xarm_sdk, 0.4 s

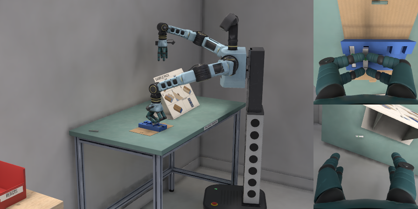R 554 -232 1200, 0 0 -100, 0 100 0, 112, tips 19 -66 131, 19 66 131, -19 66 131, -19 -66 131. L 493 400 894, 0 0 -100, 89 -46 0, 1, tips 19 8 108, 19 -9 109, -19 -9 109, -19 8 108. Base. Camera 40 2936 1684, 17 -95 -25, -98 -17 -1
right.set_servo_cartesian([554.3, -231.7, 1199.6, -180.0, -0.1, 180.0])
right.set_gripper_position(850)
right.move_thumb(18.6, -65.9, 131.1)
right.move_index(18.6, 65.7, 131.2)
right.move_middle(-18.6, 65.7, 131.2)
right.move_ring(-18.6, -65.7, 131.2)
left.set_servo_cartesian([493.1, 400.5, 894.2, 179.8, 0.1, 62.7])
left.set_gripper_position(10)
left.move_thumb(18.6, 8.3, 108.1)
left.move_index(18.6, -9.2, 108.6)
left.move_middle(-18.6, -9.0, 108.7)
left.move_ring(-18.6, 8.5, 108.1)
base.move(0.0, 0.0, 0.0)

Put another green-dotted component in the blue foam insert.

right.set_servo_cartesian([554.3, -231.8, 1199.5, -180.0, -0.1, 180.0])
right.move_thumb(18.6, -65.8, 131.2)
left.set_servo_cartesian([493.7, 398.4, 886.9, 179.8, 0.1, 63.2])
left.set_gripper_position(0)
left.move_thumb(18.6, 2.9, 103.8)
left.move_index(18.6, 0.8, 99.8)
left.move_middle(-18.6, 1.0, 99.8)
left.move_ring(-18.6, 0.2, 101.7)
base.move(0.1, 0.1, 0.0)
